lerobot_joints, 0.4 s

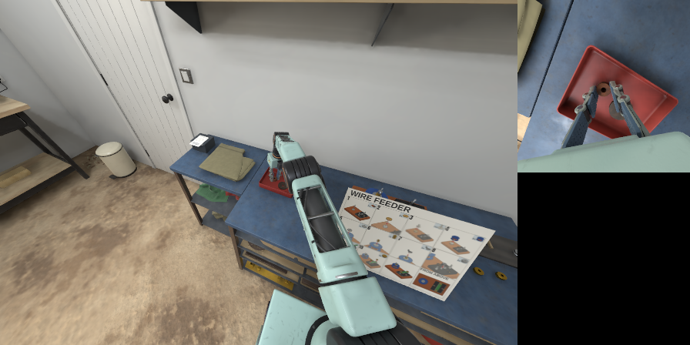R joints -31 81 -14 34 17 61 -20, 665 333 809, 7 6 -100, 67 -74 0, 29. Torso joints 404. Base. Camera -5 165 1542, 65 26 -71, 37 -93 0
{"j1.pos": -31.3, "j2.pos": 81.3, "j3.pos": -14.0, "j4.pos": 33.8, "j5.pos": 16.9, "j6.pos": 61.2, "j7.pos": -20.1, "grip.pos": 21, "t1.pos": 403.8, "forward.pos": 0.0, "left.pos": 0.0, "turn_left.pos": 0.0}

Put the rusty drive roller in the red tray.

{"j1.pos": -31.3, "j2.pos": 81.4, "j3.pos": -14.0, "j4.pos": 33.8, "j5.pos": 16.9, "j6.pos": 61.1, "j7.pos": -20.1, "grip.pos": 32, "t1.pos": 403.7, "forward.pos": 0.0, "left.pos": -0.2, "turn_left.pos": 0.0}
